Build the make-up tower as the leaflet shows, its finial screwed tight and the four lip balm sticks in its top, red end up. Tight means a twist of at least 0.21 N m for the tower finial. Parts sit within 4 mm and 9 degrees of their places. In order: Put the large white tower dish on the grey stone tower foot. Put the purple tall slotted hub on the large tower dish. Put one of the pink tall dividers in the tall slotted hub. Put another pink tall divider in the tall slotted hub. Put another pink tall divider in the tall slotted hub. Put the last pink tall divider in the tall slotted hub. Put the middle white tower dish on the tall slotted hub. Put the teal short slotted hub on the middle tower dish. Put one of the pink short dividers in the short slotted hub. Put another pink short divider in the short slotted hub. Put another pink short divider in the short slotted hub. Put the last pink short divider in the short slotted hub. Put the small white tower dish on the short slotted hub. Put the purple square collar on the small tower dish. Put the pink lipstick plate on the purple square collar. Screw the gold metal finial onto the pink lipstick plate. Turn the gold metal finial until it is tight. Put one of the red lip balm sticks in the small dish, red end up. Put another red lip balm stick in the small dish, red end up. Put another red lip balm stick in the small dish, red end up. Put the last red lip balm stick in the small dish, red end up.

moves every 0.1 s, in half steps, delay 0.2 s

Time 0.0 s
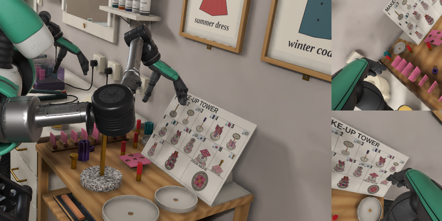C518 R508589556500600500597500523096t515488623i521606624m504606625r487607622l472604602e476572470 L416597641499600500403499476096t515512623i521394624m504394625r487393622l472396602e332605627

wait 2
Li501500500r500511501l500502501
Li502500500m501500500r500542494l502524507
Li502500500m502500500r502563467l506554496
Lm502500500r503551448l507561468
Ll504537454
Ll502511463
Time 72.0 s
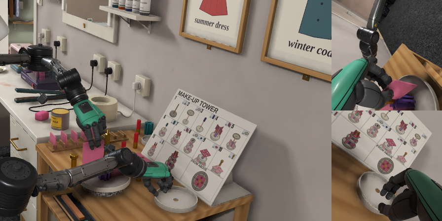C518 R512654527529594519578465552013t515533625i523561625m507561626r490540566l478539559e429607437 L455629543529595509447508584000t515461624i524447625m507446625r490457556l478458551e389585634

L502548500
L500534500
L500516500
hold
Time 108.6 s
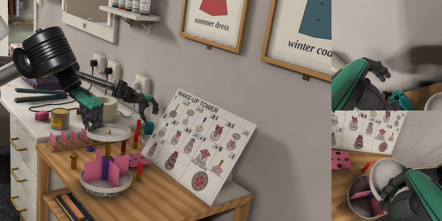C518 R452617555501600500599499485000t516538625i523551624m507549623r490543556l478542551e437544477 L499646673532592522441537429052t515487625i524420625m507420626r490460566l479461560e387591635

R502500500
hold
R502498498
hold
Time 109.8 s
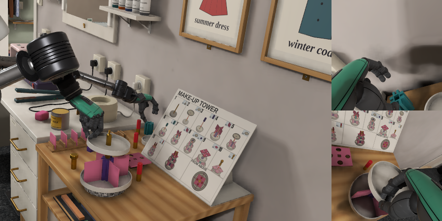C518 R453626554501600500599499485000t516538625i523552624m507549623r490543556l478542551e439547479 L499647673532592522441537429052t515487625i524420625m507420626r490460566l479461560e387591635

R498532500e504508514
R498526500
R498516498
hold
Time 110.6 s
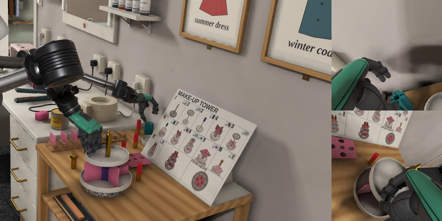C518 R453638554502600500599498485000t516537625i523551624m507548623r490543556l478542551e442551483 L499646673532592522441537429052t515487625i524420625m507420626r490460566l479461560e387591635

Rt500499500i500501500m500501500 L500532500
Rt500499500i500502500m501501500 L498538500
Rt500499500i500503500m501502500 L500534500
Rt500499499i500504500m501503499 L500532500
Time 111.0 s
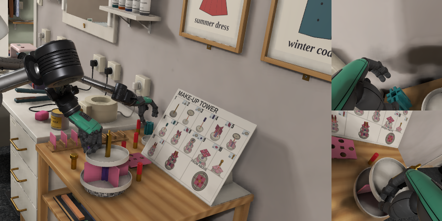C518 R453638554502600500599498485000t517535625i523551624m507549623r490543556l478542551e442551483 L499651673532592522441537429052t515487625i524420625m507420626r490460566l479461560e387593634

Rt500496499i501507501m501507500r500499501l500499501 L500528498
Rt499497499i501510502m500508501r500500503 L500516498
Rt499499500i501512503m500507502r500499504l500499504 L500504500
Ri501512503m499504502r500497505l501499504
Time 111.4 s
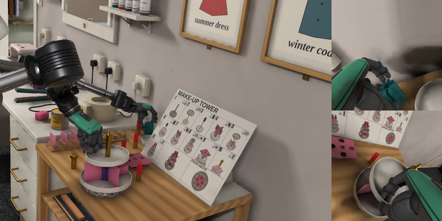C518 R453638554501600500599499485007t516533624i523554623m508554623r490542557l478541551e442552484 L499658673532592522441537429052t515487625i524420625m507420626r490460566l479461560e389597632

Rt499501500i501511502m499503501r500498506l501499506
R500498498i502510502m499502501 Lt500497500i500503500m500503500
R502476498i502509502m499502501r500501503l500499504 Lt500495500i500505500m500506500
R502448498500498502500r500500502l500500502 Li500505500
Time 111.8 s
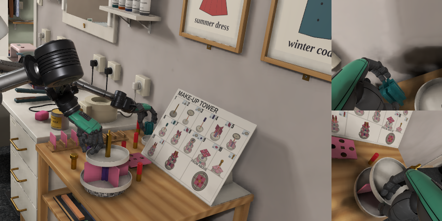C518 R452637555502600500599498485014t515533624i523562624m507560625r490540563l479540557e442551484 L499658673532592522441537429052t515486625i524420625m507420626r490460566l479461560e389597632

R502426486504494502500i500497500 Lt500496500i500505500m500506500
R501416470506488500500i499492499 Lt500496500i500505500m500506500
R503414454508484502500i499492499 L498498500t499496500i500505500m500506500
R504416444510480504500e464494383 Lt499500500i500505500m500501500
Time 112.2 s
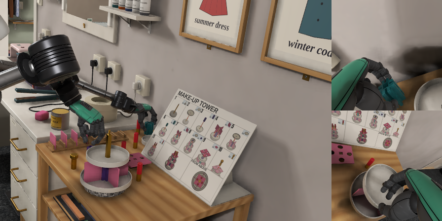C518 R453626552501600502599499488017t515533624i525567626m506561625r490540566l478539559e440548478 L499658673532592522441537428040t516482625i524426625m507427626r490460566l479461560e389597632

R510418440510478502500 Lt500492498i499503499m499503498l500500499
R516422437510476502500 Lt501484497i499505499m499507497r500500497l500500497
R528430433512476504500 Lt502478495i499508498m499510497l501500497
R542440431512474504500e461574395 Lr500500497
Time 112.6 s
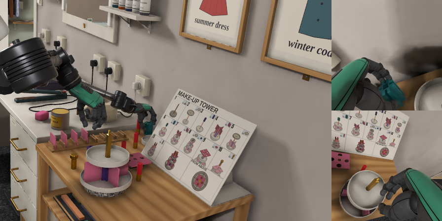C518 R454608541499600509600501503014t515533624i524561625m506561625r490540566l478539559e433547454 L499658673532592522441537429037t515481624i524429625m506429625r490460566l479461560e389597632

R558458430512474502500 Lt502480495i499510498m500511497r500500497l501499497
R572474432512476502500
R580486438510476502500 Lr500500497
R584494439510476502500 L500494500t501480495r500499497l500500498
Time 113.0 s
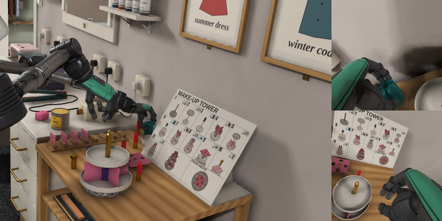C518 R464597526494598518598502522014t515533624i524561625m506561625r490540566l478539559e424561431 L499658673532592522441537429035t516479624i524429625m506430625r490460561l479460556e389597632

R584500441510478502500 L500474494
R582502444510480502500 L499454482r500499497l500500498
R569500452508482500500 L497448450500504500500e483462525
R553500462506486500500 L494454420500506502500e483462525
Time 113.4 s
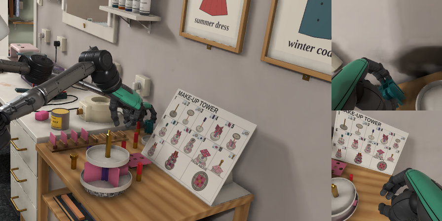C518 R482596513489597524592502538014t515533624i524561625m506561625r490540566l478539559e419571424 L499654672532592522441538428035t516480624i524429625m506430625r490459558l479460553e388596633

R529498479 L493458400500506502500r500499499l500499499e486468516
R510500494502498500500 L493462394498508500500e490474512
L495458394498508500500e498474504
L493460394500508502500r499499499l500499499e506478496
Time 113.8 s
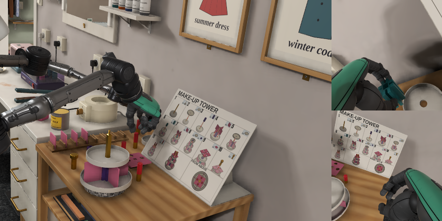C518 R491596506486595526589501546014t515533624i524561625m506561625r490540566l478539559e419572424 L498645655533592521438538431035t515480624i524429625m506430625r490459557l478459552e384589638

L493458392500506502500e508478492
L489458392500506500500e512478490
L487460392500508500500e510480490
L483460394498508502500e514478486
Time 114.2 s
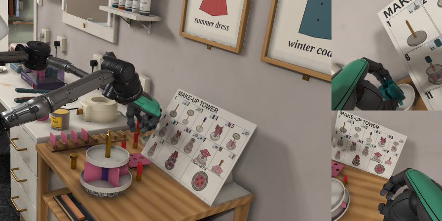C518 R491596507486595527589500546014t515533624i524561625m506561625r490540566l478539559e419572424 L496635632534592519435538434035t515480624i524429625m506430625r490458556l478458551e385583638

L479458395498508502500e517478481
L475458395500508502500e515478482
L473458397500508500500e517478479
L471460397500506500500e519478475
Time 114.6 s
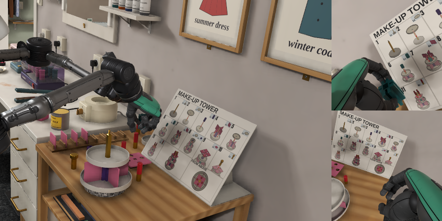C518 R491596507486595527589500546014t515533624i524561625m506561625r490540566l478539559e419572424 L492627610535592517431538438035t515480624i524429625m506430625r490458556l478458551e387579635

L467458399500506502500e519480473
L463458401500508502500e519478471
L457458401500508500500e519476469
L455460403500506500500e521478465
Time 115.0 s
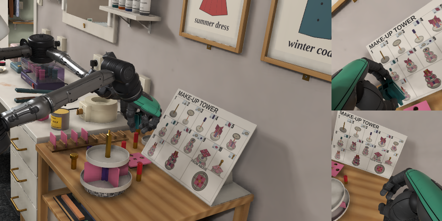C518 R491596507486595527589500546014t515533624i524561625m506561625r490540566l478539559e419572424 L485618589535592516428538442035t515480624i524429625m506430625r490458556l478458551e391574630

L457458405498506502500e523478459
L455460405498508502500e521478459
L455458403500508500500e521474453
L457462407500506500500
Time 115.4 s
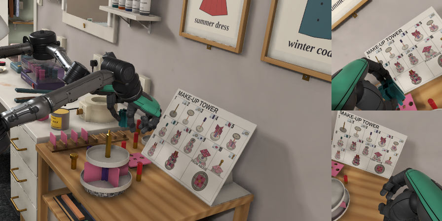C518 R491596507486595527589500546014t515533624i524561625m506561625r490540566l478539559e419572424 L475609568536592514425537445035t515480624i524429625m506430625r490458556l478458551e395570623

L466482427500506502500
L477502451
L487508476500502500500
hold
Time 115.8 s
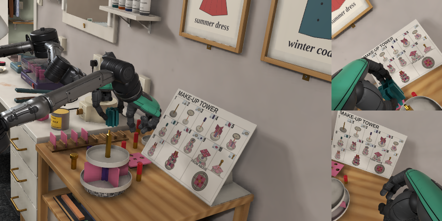C518 R491596506486595527589500546014t515533624i524561625m506561625r490540566l478539559e419572424 L467603551537592512422538449035t515480624i524429625m506430625r490458556l478458551e399566613

hold
hold
hold
hold
L502502500498502504500
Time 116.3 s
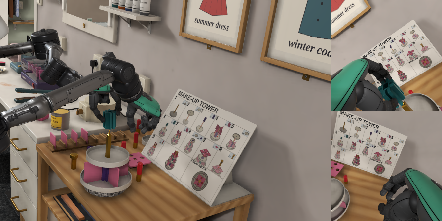C518 R491596507486595527589500546014t515533624i524561625m506561625r490540566l478539559e419572424 L466604549537592512422538450035t515480624i524429625m506430625r490458556l478458551e400566611

L502506502494502506500
L502510502494502506500
L502512502494502506500
L502516500
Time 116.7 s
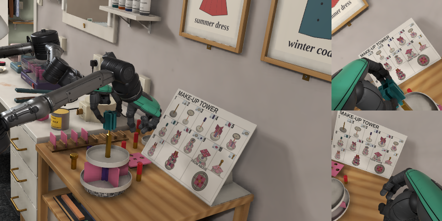C518 R491596507486595527589500546014t515533624i524561625m506561625r490540566l478539559e419572424 L466605549534594510421534449035t515480624i524429625m506430625r490458556l478458551e400567612

L500522500
L500526500
L500526500
L498516500
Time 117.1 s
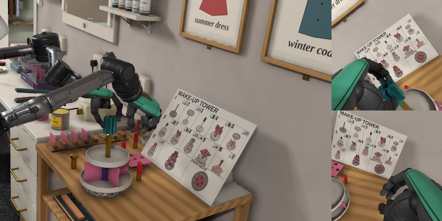C518 R491596507486595527589500546014t515533624i524561625m506561625r490540566l478539559e419572424 L466610549532594508420531450035t515480624i524429625m506430625r490458556l478458551e400569613

Lt500480495m500509497r500499500
hold
hold
L500526500e502504498
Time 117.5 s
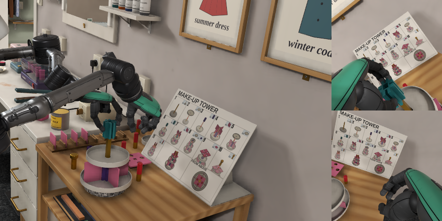C518 R491596507486595527589500546014t515533624i524561625m506561625r490540566l478539559e419572424 L466612549532594507420531449035t515479624i524429625m507430625r490457556l478458551e401571613

L500554500e504516498
L500566500e506528498
L500562500e504528500
L500550500
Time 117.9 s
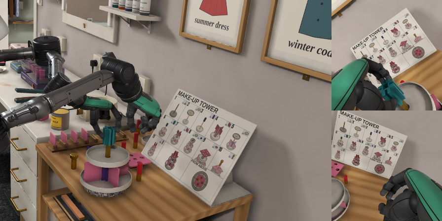C518 R491596507486595527589500546014t515533624i524561625m506561625r490540566l478539559e419572424 L466620549532594507420531450035t515479624i524429625m507430625r490457556l478458551e401572613

L498534500
L498518500
hold
hold
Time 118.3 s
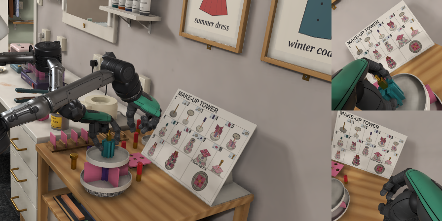C518 R491596507486595527589500546014t515533624i524561625m506561625r490540566l478539559e419572424 L466630549532594507420531449035t514479624i524429625m507430625r490457556l478458551e402578612

hold
hold
Lt502480495m499510497
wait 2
Lt501490498i499505499m500505499
Lt499500500i500501500m501500500
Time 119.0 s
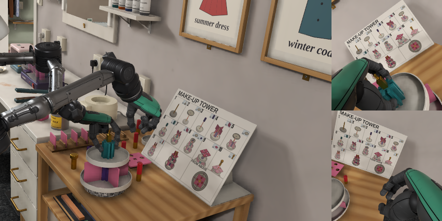C518 R491596507486595527589500546014t515533624i524561625m506561625r490540566l478539559e419572424 L466630549532594507420531449035t515479624i524429625m506430625r490457556l478458551e402578612

Lt500501500i500499500m500499500
Lt500501500i500498500m500498500
Lt500501500i500498500m500498500
Lt500502500i500497500m500497500
Lt500506500i500494500m500493500r500502504l500501503
Lt501504500i500494500r500501503
Lr500502507l501502506
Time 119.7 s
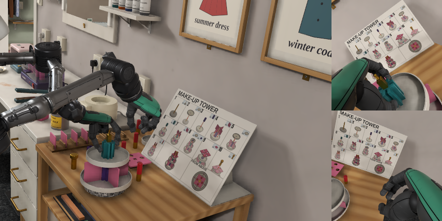C518 R491596507486595527589500546014t515533624i524561625m506561625r490540566l478539559e419572424 L466630549532594507420531449041t514482624i524426625m507427626r490457556l478458551e402578612

Lr500500504l501501503
L500486500r500500504l500500503
L500464500r500500502l500500502
L498450500r500500502
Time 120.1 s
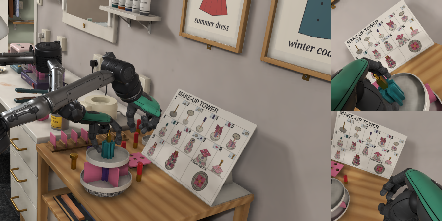C518 R491596507486595527589500546014t515533624i524561625m506561625r490540566l478539559e419572424 L466630549532594507420531449051t515486624i524421625m507421626r490459562l478460556e402578612

L498450500r500500502e496472502
L500462500l501500501
L500480500r500501501
Lr500501501
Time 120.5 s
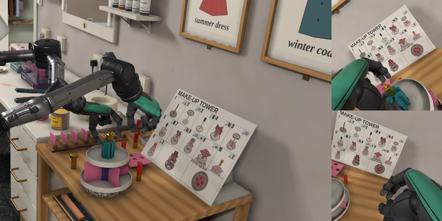C518 R491596507486595527589500546014t515533624i524561625m506561625r490540566l478539559e419572424 L466621549532594507420531449051t515487624i524421625m507421626r490459565l478460558e401574613

Ll500501501
hold
hold
L481500525500500504500t500497500i500503500m500503500
L461500549498500506500t500491500i500508500m500509500
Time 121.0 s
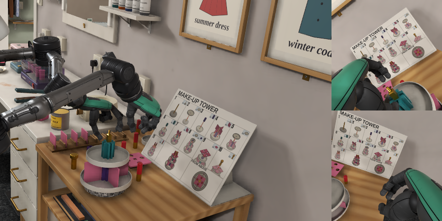C518 R491596507486595527589500546014t515533624i524561625m506561625r490540566l478539559e419572424 L466619549532594507420531449051t515487624i524421625m507420626r490460566l478461560e401573613

L448500572496498508500t500488500i500512500m500513500e458498573
L442502582496498510500t500489500i500512500m500513500e448498578
L443506588496498512500t500490500i500505500m500506500e438500580
L447512590498498512500t500497500i500505500m500505500e432506578
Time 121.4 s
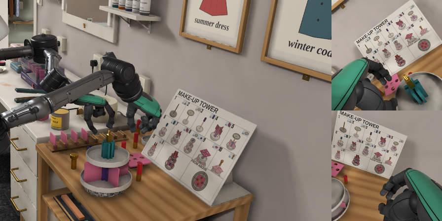C518 R491596507486595527589500546014t515533624i524561625m506561625r490540566l478539559e419572424 L458619561528596506419527448032t515477624i524430625m507431626r490460566l478461560e396573623

L451514592498498512500t500497500i500504500e424508574
L453520591496498512500i500502499m499502499e418510568
L459524593496498512500t500492498i499504499m499505498r500500499l501499499e414510561
L465528595498498512500t500499500i500501500m500501500r501500500l501500500
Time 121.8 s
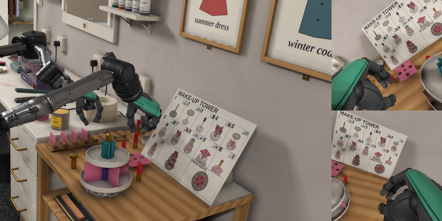C518 R491596507486595527589500546014t515533624i524561625m506561625r490540566l478539559e419572424 L447622580520598504417519447019t515471624i524437625m507437626r490460566l478461560e381574640

L469532595498498512500t500493498i500504499m500503499r500500499l500500499
L473536595496498512500t500502501i500499501m500498501r500500501l500500501
L479540595496496510500
L483544595498496510500i500498501
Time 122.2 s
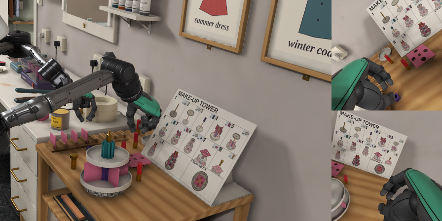C518 R491596507486595527589500546014t515533624i524561625m506561625r490540566l478539559e419572424 L439628600511599503417511446011t515466623i524440624m506440625r490460566l479461559e362577652

L487548592498498510500m500499500e438512512
L491546588498498510500e446508510
L492538576498498508500l500500499e460508505
L494532558498498506500
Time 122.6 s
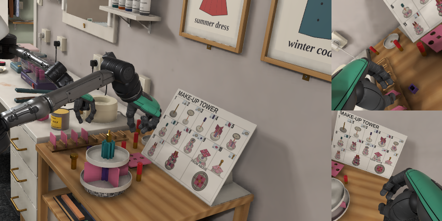C518 R491596507486595527589500546014t515533624i524561625m506561625r490540566l478539559e419572424 L436638620504600501417503444016t515469624i524438626m506438625r490460567l479461560e346581657

L497516532
L498504510
hold
hold
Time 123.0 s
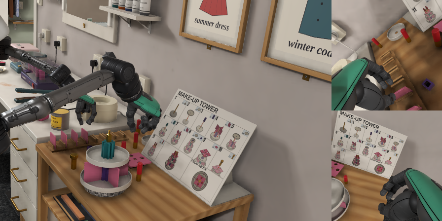C518 R491596507486595527589500546014t515533624i524561625m506561625r490540566l478539559e419573424 L435644630500600499418500443016t515469624i524438626m506438625r490460567l479461559e340583658

L500516500
L500532500
L500538500
L500534500
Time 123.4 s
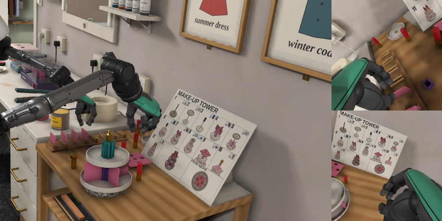C518 R491596507486595527589500546014t515533624i524561625m506561625r490540566l478539559e419572424 L435646630500600500418500443016t515469624i524438626m506438625r490460567l479461559e340583658

L498532500
L500528500
L500516500
hold
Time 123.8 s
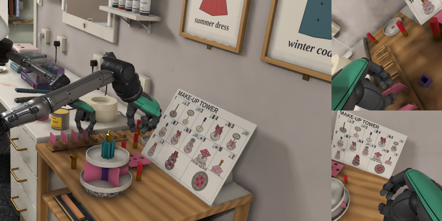C518 R491596507486595527589500546014t515533624i524561625m506561625r490540566l478539559e419572424 L435653630500600500418500443016t515469624i524438626m506438625r490460567l479461559e341586658

hold
Lt500497500i500503500m500503500
Lt500495500i500506500m500505500
Lt500495500
Lt500495500i500506500m500505500
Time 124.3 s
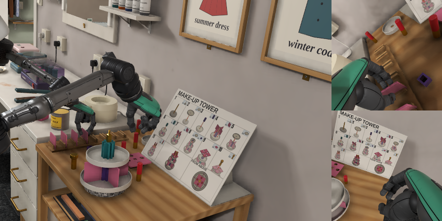C518 R491596507486595527589500546014t515533624i524561625m506561625r490540566l478539559e419572424 L435655630500600500418500443013t515468625i524439626m506439625r490460567l479461559e341586657

Lt500495500i500506500m500505500
Lt500495500i500506500m500505500
L500496500t500499499i500502499m500501499
L500476498t500492497i499504498m500502498r500500499
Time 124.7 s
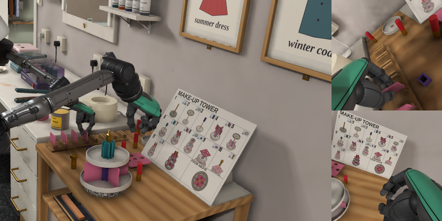C518 R491596507486595527589500546014t515533624i524561625m506561625r490540566l478539559e419572424 L435654630500600500418500443002t515462625i524446626m506445626r490460567l479461559e341586657

L502454492t501485494i498507496m500505496r500500497l501500497
L511444468t502480492i498507496m500507496e522480497
L520448441t502482493m499506497r500500497e546478495
L530450419502502500500t502483494i498508497m499508497r500500497l501500498e570482488
